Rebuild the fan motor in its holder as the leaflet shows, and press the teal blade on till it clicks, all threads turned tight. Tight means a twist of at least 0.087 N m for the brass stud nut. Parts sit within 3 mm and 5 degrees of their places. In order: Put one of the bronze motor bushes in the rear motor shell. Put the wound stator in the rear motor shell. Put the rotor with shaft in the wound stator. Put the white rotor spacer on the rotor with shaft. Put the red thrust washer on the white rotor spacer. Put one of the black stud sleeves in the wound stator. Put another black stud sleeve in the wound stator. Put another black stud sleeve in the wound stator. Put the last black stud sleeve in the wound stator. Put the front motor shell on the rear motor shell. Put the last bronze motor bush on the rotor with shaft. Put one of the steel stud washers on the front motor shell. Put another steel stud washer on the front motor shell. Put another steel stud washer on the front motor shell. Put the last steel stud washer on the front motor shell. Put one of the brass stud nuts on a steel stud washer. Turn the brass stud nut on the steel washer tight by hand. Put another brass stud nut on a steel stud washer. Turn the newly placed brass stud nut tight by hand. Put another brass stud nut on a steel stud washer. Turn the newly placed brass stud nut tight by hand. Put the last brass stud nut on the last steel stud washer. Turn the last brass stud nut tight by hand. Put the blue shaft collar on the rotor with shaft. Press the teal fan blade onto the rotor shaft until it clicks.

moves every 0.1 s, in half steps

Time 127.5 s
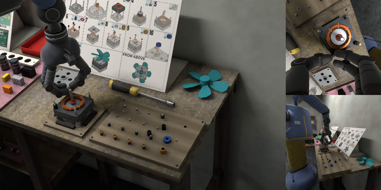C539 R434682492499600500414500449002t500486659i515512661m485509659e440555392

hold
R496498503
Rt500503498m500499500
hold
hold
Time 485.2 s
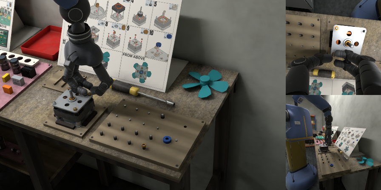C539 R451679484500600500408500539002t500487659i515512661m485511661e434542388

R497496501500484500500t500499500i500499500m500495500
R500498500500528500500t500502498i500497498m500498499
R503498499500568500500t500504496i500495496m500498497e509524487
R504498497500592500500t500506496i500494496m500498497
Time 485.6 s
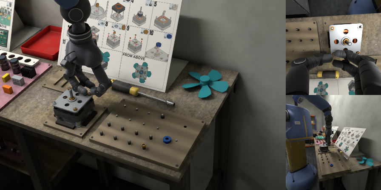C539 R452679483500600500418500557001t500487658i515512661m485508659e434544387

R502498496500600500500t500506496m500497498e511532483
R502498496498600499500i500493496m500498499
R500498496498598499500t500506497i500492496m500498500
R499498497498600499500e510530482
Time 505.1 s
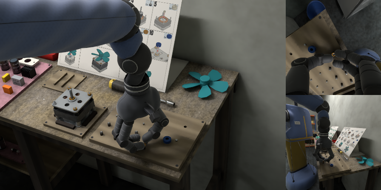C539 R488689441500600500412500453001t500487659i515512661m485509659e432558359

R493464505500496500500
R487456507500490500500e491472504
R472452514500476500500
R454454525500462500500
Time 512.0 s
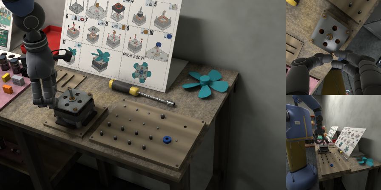C539 R424678475500600500492500400000t500487659i515512661m485505657e429536382

R501498507500596500500
R502498505498596499500
R502498505498594499500e509520496
R501498503499562497500
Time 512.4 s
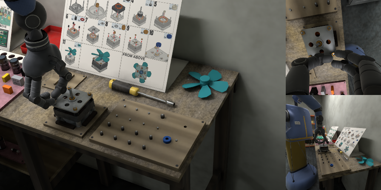C539 R425678476499600500429500430000t500487659i515512661m485505657e431540381

R499498502
R499498502500502500500
hold
Rt500506497i500492496
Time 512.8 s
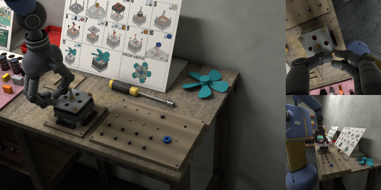C539 R425678476500600500422500437000t500487659i515512661m485505657e431541381

R497498501500494500500t500502499i500497499
R497500501500484500500t500499500i500501500m500501500
R496500498500454500500t500498500i500502500m500502500
R495498497500422500500t500496500i500504500m500504500e495488502
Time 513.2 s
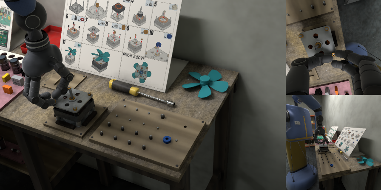C539 R425678476500600500429500430000t500487659i515512661m485505657e431540381

R495496497500408500500m500506501
R495498497500406500500m500507502e493484501
R496500495500406500500i500500499m500506502
R498498495500406500500m500504502e492486498
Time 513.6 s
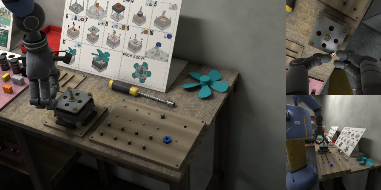C539 R424678475500600500497500400008t500483659i515516661m485512659e429536382

R498496495502404501500
R500496496502404501500e490486497
R500498496500406500500
R501498498500406500500t500504500i500497500m500497501
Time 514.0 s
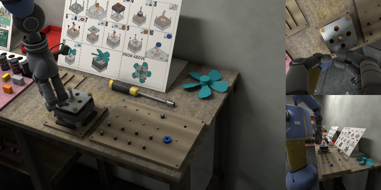C539 R425678473500600500564500423009t500483659i515515660m485514660e427533382

R502498496500412500500t500506500i500495500m500496501e493488501
R504498497500426500500i500495500m500495500
R500498500500460500500t500505500i500495500m500494500
R499498502500500500500t500501498i500498499m500499499
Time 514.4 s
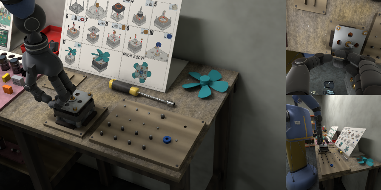C539 R425678473500600500593500464001t500488660i515512661m485509660e426530383

R496498503500544500500t500503496i500496497m500498498
R495498504500578500500t500506495i500494496m500497497e507514495
R494498506500592500500t500507495i500494496
R493498508498596499500t500508495i500493496m500497498
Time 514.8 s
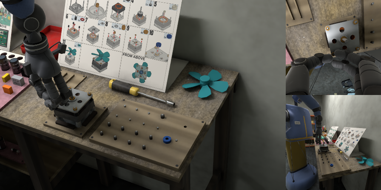C539 R425678473500600500573500431000t500487659i515512661m485507658e427532382

R496498507498596499500m500498499e509520496
R498498508498594499500e508514493
R498498508500596500500t500508496e508518493
R501498507500596500500e510520494
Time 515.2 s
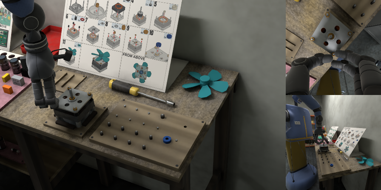C539 R424678475500600500500500400000t500487659i515512661m485504657e429536382

R501498507498594499500
R502498505498594499500
R502498505498588499500e508520493
R503498504498574499500t500506496i500493496
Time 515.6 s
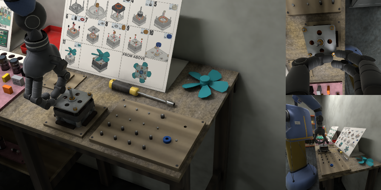C539 R425678476499600500437500423000t500488659i515513661m485504657e431540381

R501498503501540498500t500502499i500497499
R498498499501502498500t500499500i500501500m500501500
R496498498500456500500t500498500i500502500m500502500e497492501
R495498497500422500500t500496500i500504500m500504500
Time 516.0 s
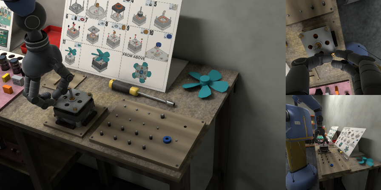C539 R425678476500600500428500431000t500487660i515512661m485505657e431540381

R495498497500406500500t500496500i500504500m500506501e492484502
R496498495500404500500i500501500m500507502
R497496496500406500500t500499499i500500499m500506502
R498498495500406500500m500504502e492484498
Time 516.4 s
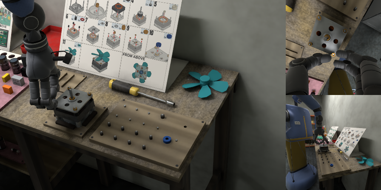C539 R424678475500600500497500400008t500483659i515516661m485512658e429537381

R498498495500404500500m500503501
R499498497500404500500m500502501
R500498496500404500500e493488501
R502498496500406500500t500504500i500497500m500497501
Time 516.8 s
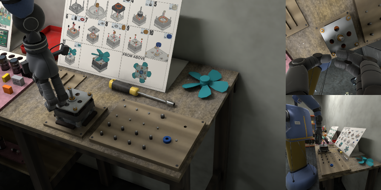C539 R425678473500600500564500423009t500483658i515515660m485515660e427533382

R501496498501414503500t500505500i500495500m500496500e491486500
R503496499499426502500t500505500m500495500
R500498500500460500500t500504500i500495500m500495500
R499498502500500500500t500500499i500499499m500499500
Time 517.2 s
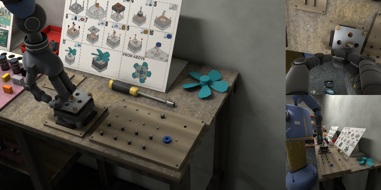C539 R425678473500600500593500464001t500487659i515512661m485510660e426530383

R496498503500544500500t500502498i500497498m500499499
R495498504500578500500t500504497i500495497m500498498e508518493
R494498506498592499500t500507495i500494496m500496497
R493498508498596499500i500494497
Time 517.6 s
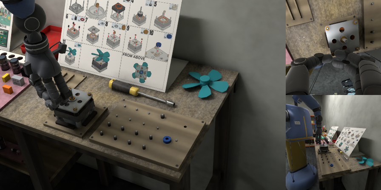C539 R425678473499600500573500431001t500486659i515512660m485508659e427533382

R496498507499596497500t500508496i500493497m500497499e511520492
R498498508501594498500e507516495
R498498508500596500500e509518496
R501500507500596500500i500492496e510520494
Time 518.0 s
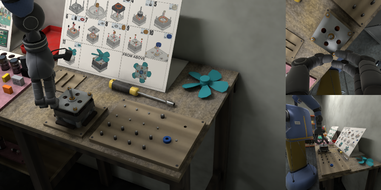C539 R424678475500600500509500400000t500487659i515513661m485505657e429536381

R501500507498594499500
R502500505498594499500
R502500505500586500500e508520493
R503500504500574500500t500505497i500493497
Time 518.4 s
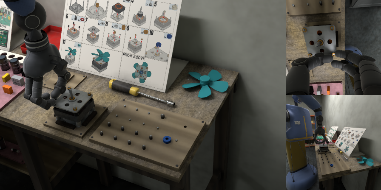C539 R425678476500600500437500423000t500488659i515513661m485505657e431540381

R501500503498540499500t500502499i500497499
R497498501498502499500t500499500i500501500m500501500
R496498498500456500500t500498500i500502500m500502500
R495498497502422501500t500496500i500504500m500504500e493490496
